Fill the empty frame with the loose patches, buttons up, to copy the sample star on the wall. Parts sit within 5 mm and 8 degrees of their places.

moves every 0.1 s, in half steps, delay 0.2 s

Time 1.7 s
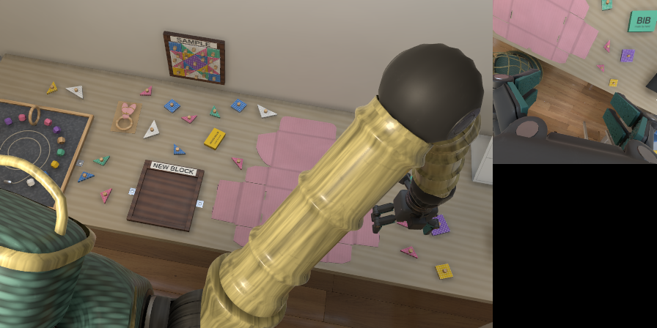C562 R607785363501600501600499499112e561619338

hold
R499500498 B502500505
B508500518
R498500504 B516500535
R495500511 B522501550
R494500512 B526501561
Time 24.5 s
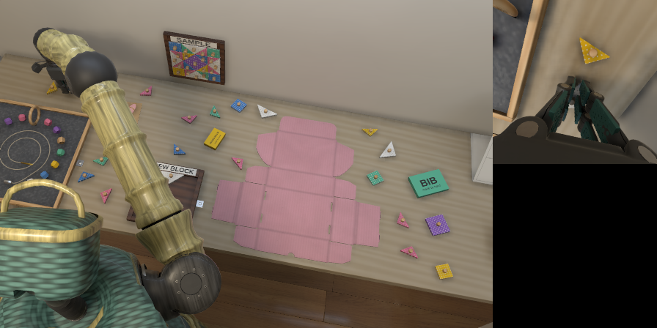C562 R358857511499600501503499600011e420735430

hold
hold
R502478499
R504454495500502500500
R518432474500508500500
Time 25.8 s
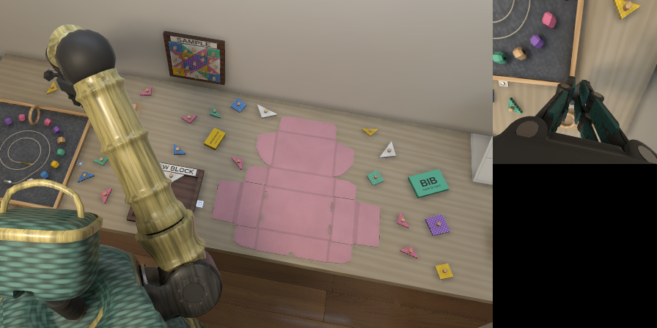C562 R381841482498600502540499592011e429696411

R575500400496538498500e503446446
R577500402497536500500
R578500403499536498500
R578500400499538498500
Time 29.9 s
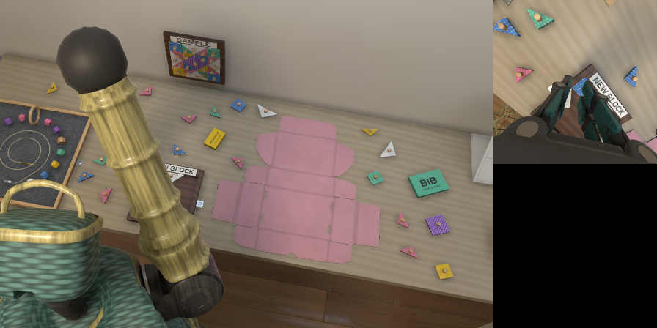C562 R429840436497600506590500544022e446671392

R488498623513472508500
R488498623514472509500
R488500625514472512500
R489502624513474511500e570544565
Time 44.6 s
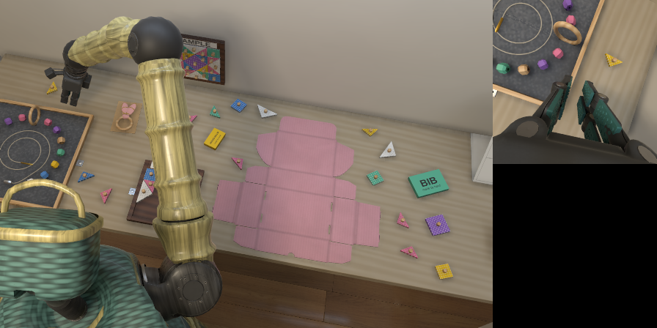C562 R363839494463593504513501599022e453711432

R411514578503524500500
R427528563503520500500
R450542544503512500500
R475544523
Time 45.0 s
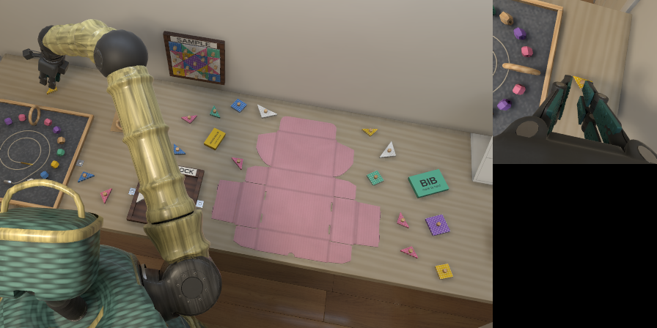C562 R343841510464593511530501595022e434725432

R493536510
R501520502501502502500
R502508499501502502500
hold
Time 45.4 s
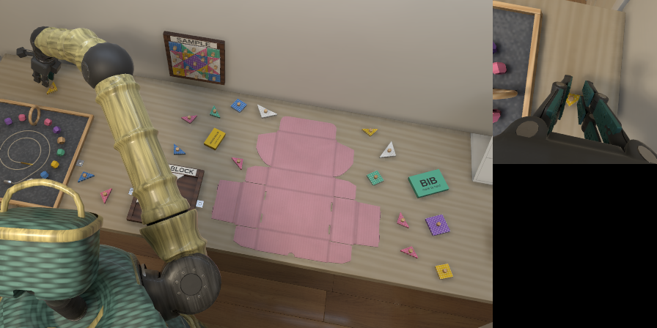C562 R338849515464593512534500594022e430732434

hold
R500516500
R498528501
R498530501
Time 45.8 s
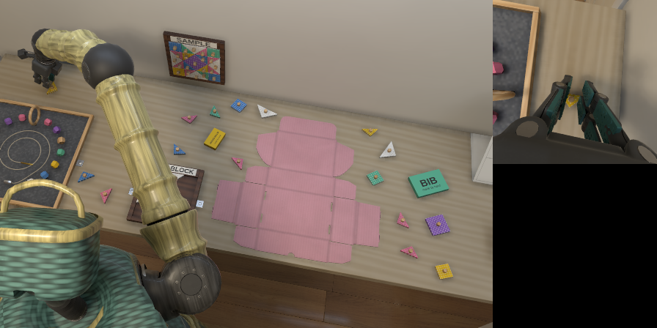C562 R338850515464592513535500594022e430733434

R500518500502500499485
R502508499
hold
R502500499
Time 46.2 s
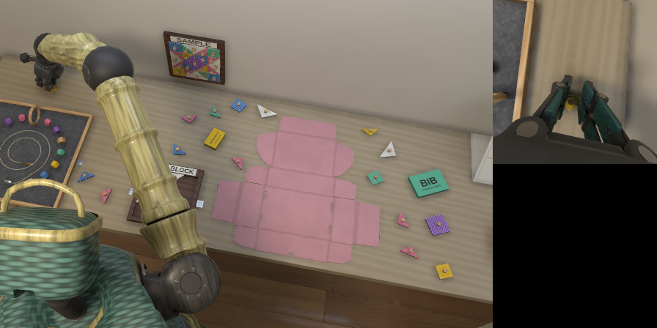C562 R338855515464592513534500594012e429736435

hold
hold
hold
hold
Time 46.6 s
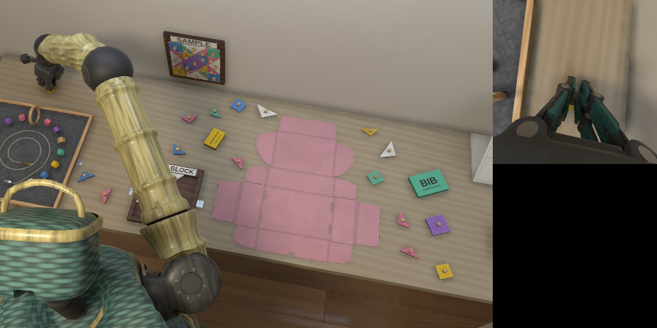C562 R338855515464593513535500594011e429735435

hold
R500476500
R505450494500496500500
R529430472500484500500
R555430447498470501500
R578448428498452501500
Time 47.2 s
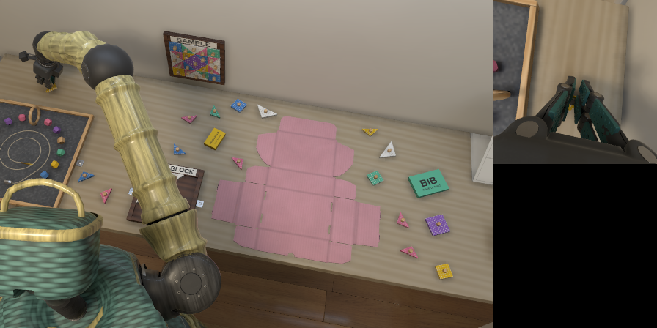C562 R339849514464592513532499595011e433728433

R592476415497440500500
R596494407497434500500
R596498407497432500500
R599500405496432498500
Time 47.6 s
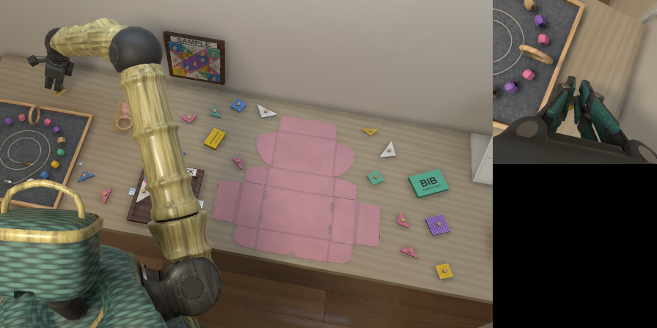C562 R357840498462592500497499600011e458716436

R599500408498432497500e601492505
R599500408499432498500e594492500
R599500408497432500500
R601500408497432500500
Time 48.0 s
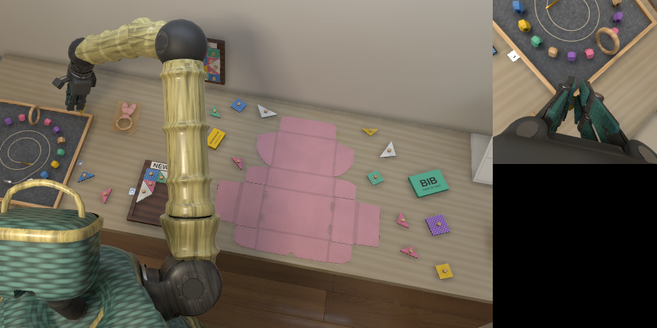C562 R377840478467593483450498586011e481714437

R603500407499432498500
R600500407499432498500
R599500408498432497500
R601500408498432497500
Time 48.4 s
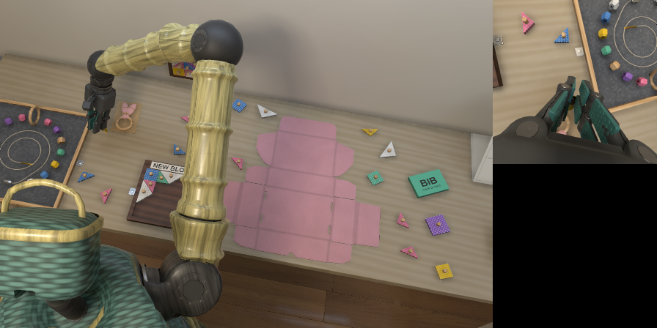C562 R399840458479593470415498552011e499712435

R601500411499432498500
R603500410499432498500
R601500411499432498500
R599506412499434498500
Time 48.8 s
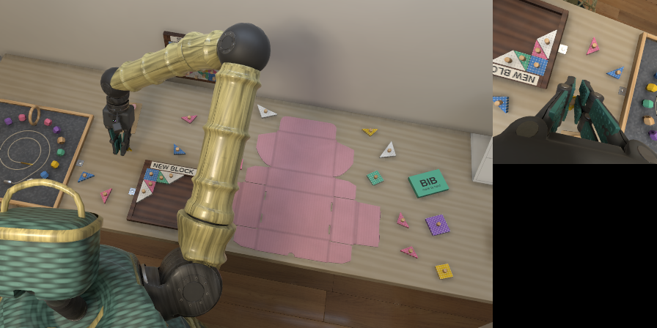C562 R420840439496593464400498505011e513710430

R596512417499438498500
R578530433499452498500
R555544453500466497500
R528546474e493520515
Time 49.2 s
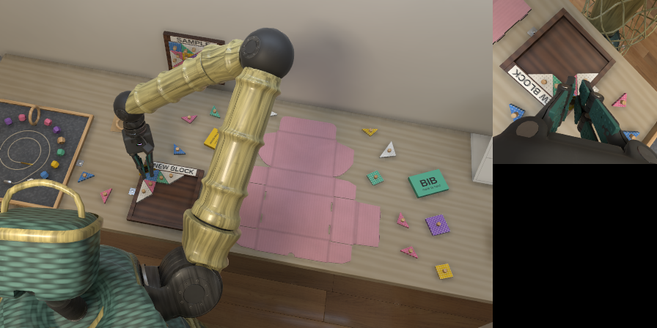C562 R441842421513593466408498460011e523708426

R508536491499494498500
R502518499
hold
hold
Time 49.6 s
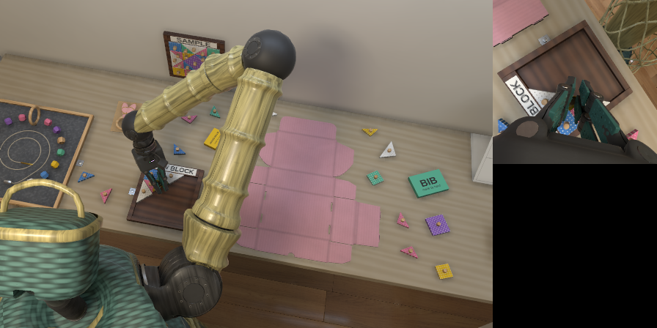C562 R446850417518593467413499450011e521712429

hold
hold
R499508498
R497516500
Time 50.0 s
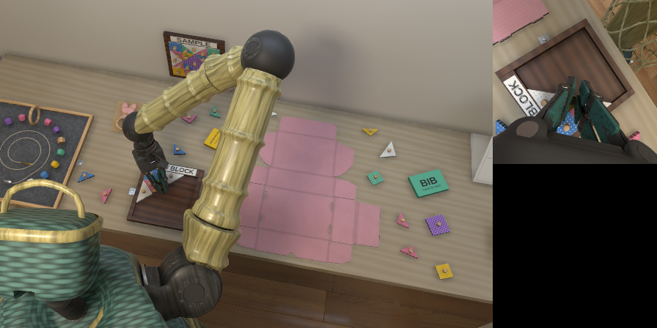C562 R446850417518593468413499451011e521712428

R498516501501500502500
R497510502
R497506502
hold
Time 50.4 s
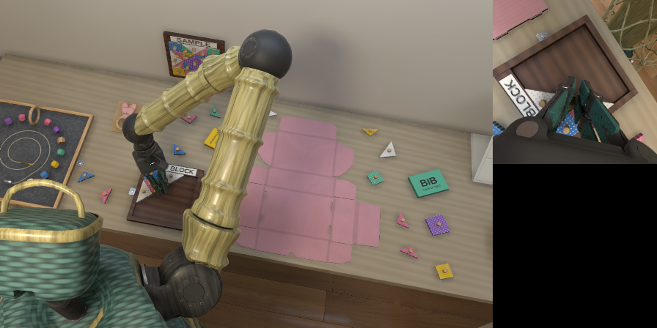C562 R446853417517593468413499451011e520713430

hold
R498500501
hold
hold
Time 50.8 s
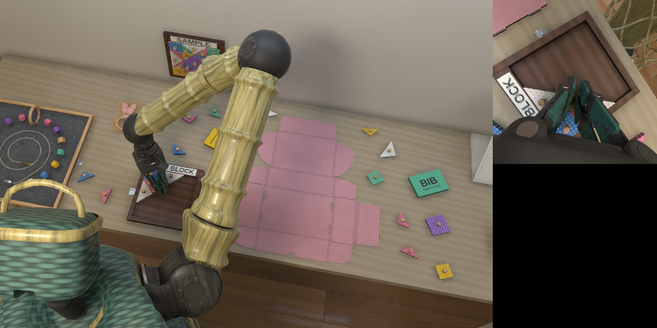C562 R446854417517593468413499451011e520714430

R500500500500500500510
R500500500500500500505
hold
hold
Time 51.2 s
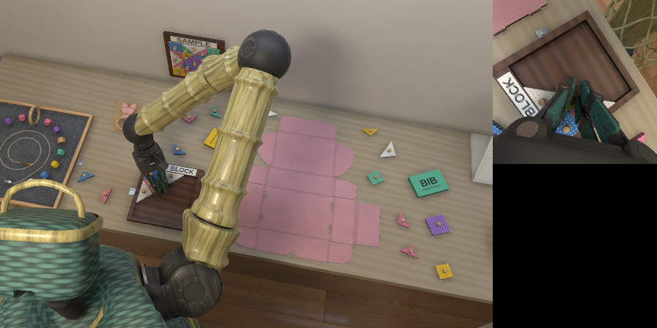C562 R446854417517593468413499451016e520714430

R499496498
R499480498
R500458500500500500506
R500430500
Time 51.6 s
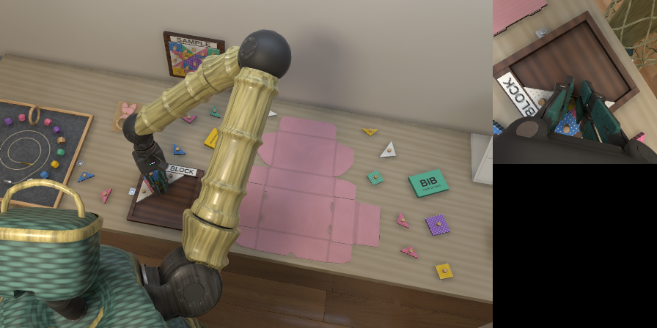C562 R446852417517593468413499450016e520713429

R499408498
R499406498e537460456
R499420498e533470464
R500452500499500498500e517484480
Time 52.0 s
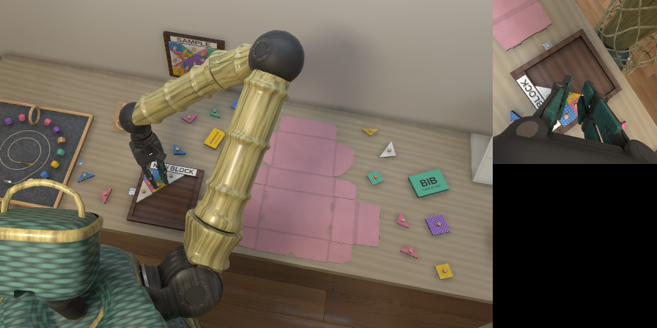C562 R446835417517593468413499450022e528704421

Re504496495
hold
hold
hold
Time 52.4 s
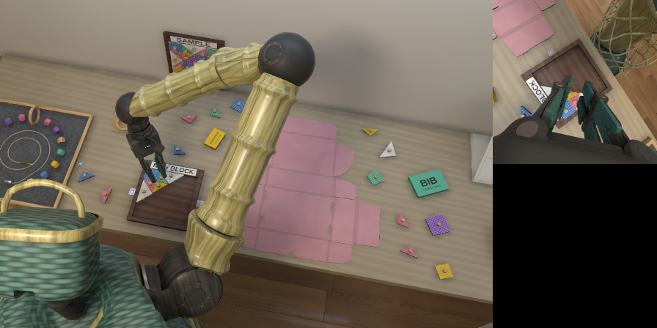C562 R446829417517593468413499450022e530702418

B500500494
B500500485
B500500474
B499500464
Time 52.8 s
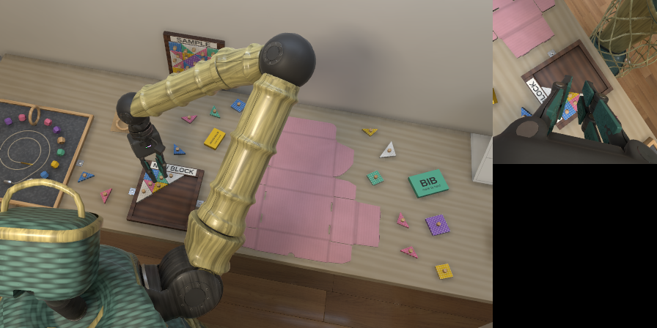C562 R448829417517593468412499452022e532702416

B499500454
R502498499 B499500445
R502500499 B498500437
B498500431
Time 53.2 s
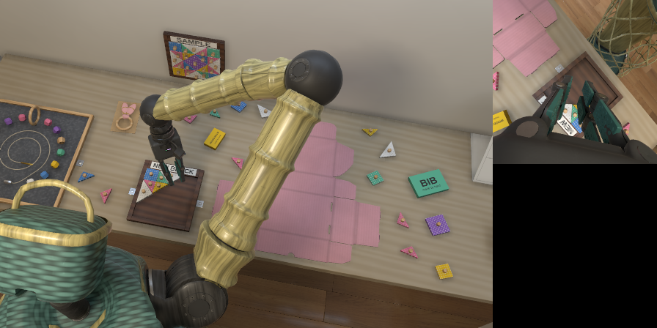C562 R465829414512593466407499464022e549702402

R500498497 B498500425
B498500422
B498500420
B498500419
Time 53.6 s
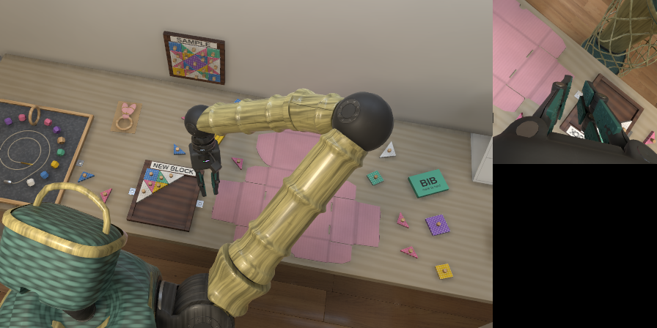C562 R492829403504593464401499485022e571702373

B498500420
B498500423
B498500427
B498500432
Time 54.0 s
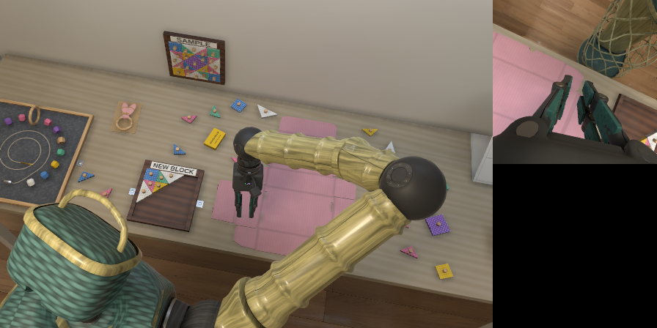C562 R518829386496593464400499509022e588702338

B498500439
B498500447
B499500456
R497500502 B499500466
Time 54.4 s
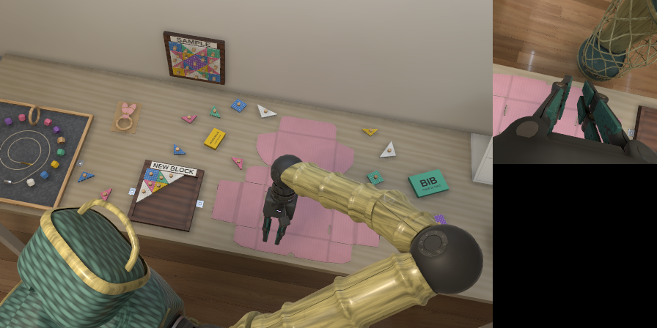C562 R535829368489593465404499527022e595702308

B499500476
B499500487
R497500502
hold
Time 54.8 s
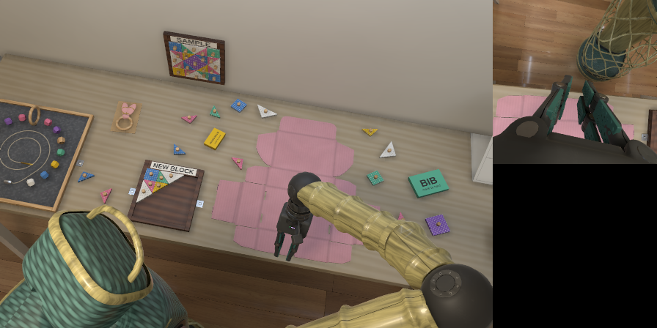C562 R541829359486593466406499535022e596702296

hold
hold
hold
R522502499502504499500
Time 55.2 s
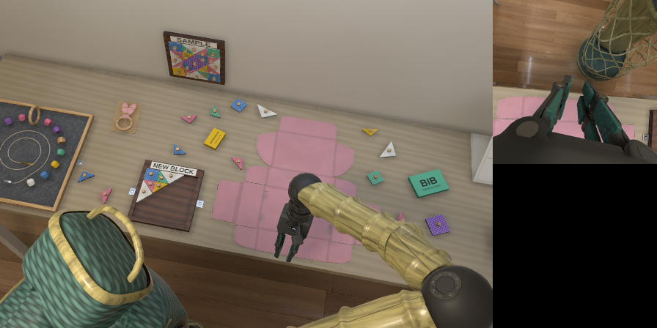C562 R541829360487593466406499535022e596702296

R548504497503512498500
R581504495506520498500
R604506493509526496500
R618508492511532495500
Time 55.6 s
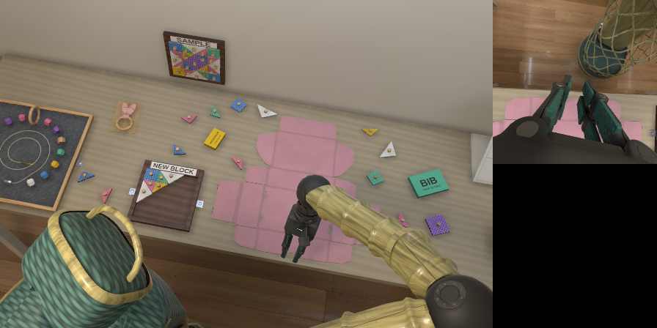C562 R550830359485594470409499542022e599704288

R621510493510534493500e523530413
R622510495508534491500e519530424
R622512495507534490500e514528435
R622512495507534490500
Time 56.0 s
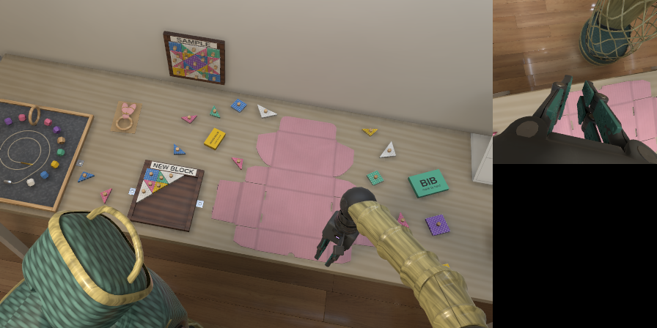C562 R576832358482596481422498563022e604711269

R622512495509534488500
R622512497508534487500
R622512497506534488500e507518475
R623514499506536488500e509520481
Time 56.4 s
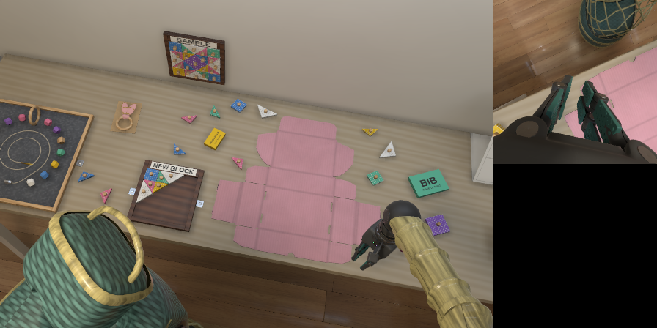C562 R603834356485598491441499581022e606716259

R622516497505536486500e508516491
R620518498505534486500
R622520500505534486500
R619524500502532486500
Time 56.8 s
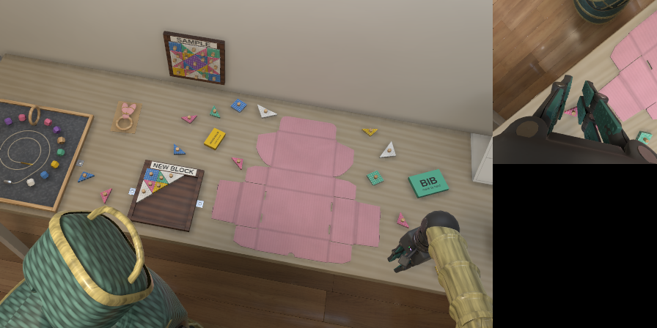C562 R629838356491600498464499593022e608720256

R614528500502532486500e511518529
R597534501502524489500
R573538501501516492500
R538536502
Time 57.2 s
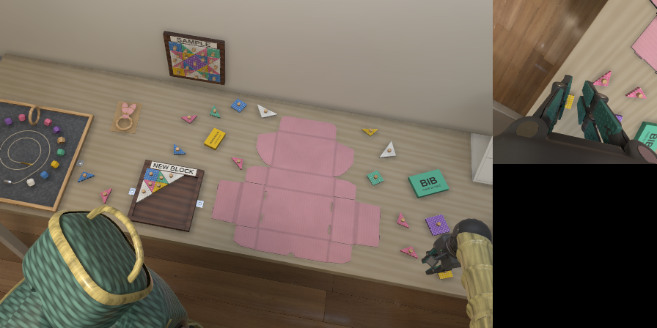C562 R653844355498600500485499599022e611725262

R512530503
R500516503
hold
R497498502
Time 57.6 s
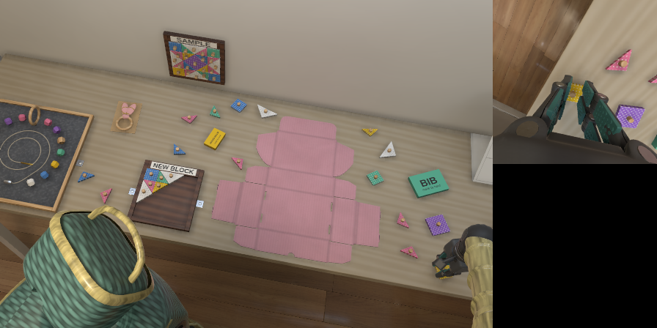C562 R659851356500600501488499599022e612728266

hold
hold
R499498498
R499506498500502500500
R499522498
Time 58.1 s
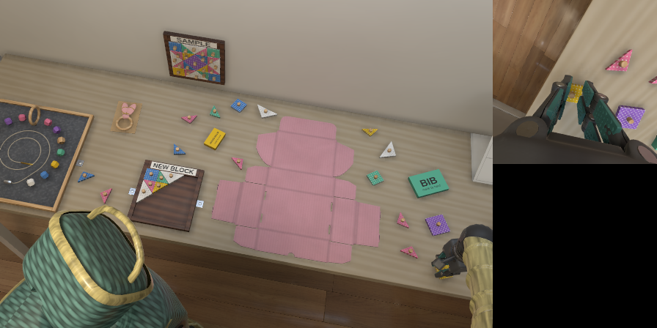C562 R659851356500600501488499599022e612727266

R498528501
R498522501
R500512500500500500485
hold
